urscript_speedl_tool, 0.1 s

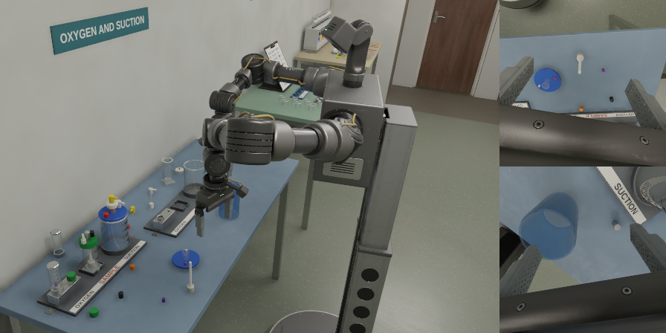R -73 849 1622, 0 100 0, -65 0 76, 106. L -62 746 1075, 0 100 0, -61 0 -80, 110. Base. Camera 1052, 3 46 89, 100 -6 0

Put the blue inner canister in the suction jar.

speedl(in_tool([-0.012, -0.151, 0.087, -0.06, 0.03, 0.10]), a=5) # right
rq_move(9) # right
speedl(in_tool([0.000, 0.000, 0.000, 0.00, 0.00, 0.00]), a=5) # left
rq_move(0) # left
set_base([0.000, 0.000, 0.00])
